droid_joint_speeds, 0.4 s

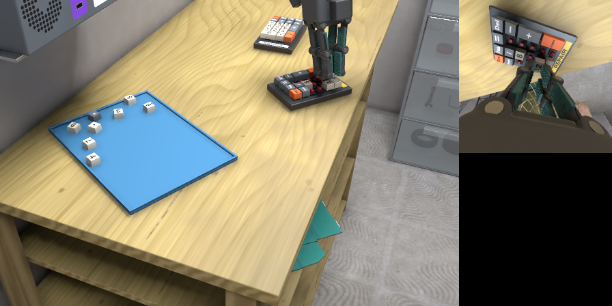R joints 161 61 -3 101 -51 -71 -128, 583 -599 67, -17 20 -97, -75 -66 0, 15. Torso joints 545. Camera 555 317 539, 19 -77 -61, -97 -25 1

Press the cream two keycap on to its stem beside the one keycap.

[0.00, 0.01, -0.01, 0.00, 0.00, 0.01, 0.01, 0.95, 0.000]
